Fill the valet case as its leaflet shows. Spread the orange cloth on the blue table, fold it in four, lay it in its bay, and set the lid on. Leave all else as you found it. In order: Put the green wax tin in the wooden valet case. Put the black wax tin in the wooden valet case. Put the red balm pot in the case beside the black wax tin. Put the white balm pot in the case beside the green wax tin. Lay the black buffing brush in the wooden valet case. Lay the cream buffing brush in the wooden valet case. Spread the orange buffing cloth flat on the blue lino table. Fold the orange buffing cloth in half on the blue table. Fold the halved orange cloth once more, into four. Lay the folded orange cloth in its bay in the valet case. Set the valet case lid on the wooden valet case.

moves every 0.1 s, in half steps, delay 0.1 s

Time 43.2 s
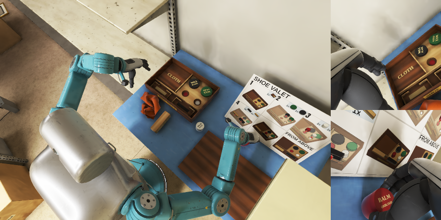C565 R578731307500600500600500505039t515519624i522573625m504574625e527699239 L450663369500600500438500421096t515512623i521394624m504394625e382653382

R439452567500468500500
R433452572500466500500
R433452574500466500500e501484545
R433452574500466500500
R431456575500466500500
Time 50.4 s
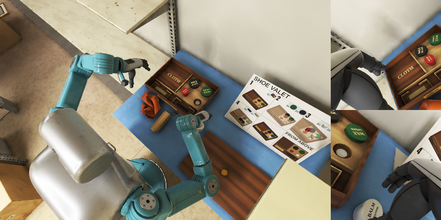C565 R522724331500600501584500554062t515508624i521585625m504585625e519706252 L450663369500600500438500421096t515512623i521394624m504394625e381653382

hold
R500500500
hold
hold
R500512500
R500524500
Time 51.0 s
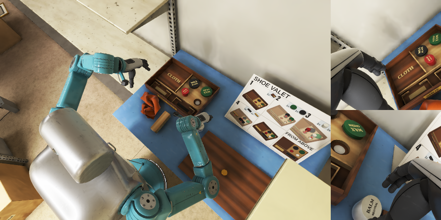C565 R522725330500600500584500554062t515508624i521585625m504585625e519707252 L450663369500600500438500421096t515512623i521394624m504394625e381653381

R500536500
R500538500
R500534500
R500526500
R500516498
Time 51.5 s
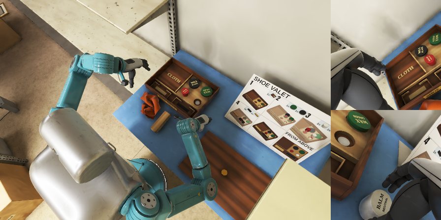C565 R522733330500600500584500554062t515508624i521585625m504585625e518709250 L450663369500600500438500421096t515512623i521394624m504394625e381653381

hold
R500500500
Rt500503500i500497500m500497500
Rt500509500i500491500m500492500
Rt500512500i500488500m500488500
Rt500511500i500489500m500488500
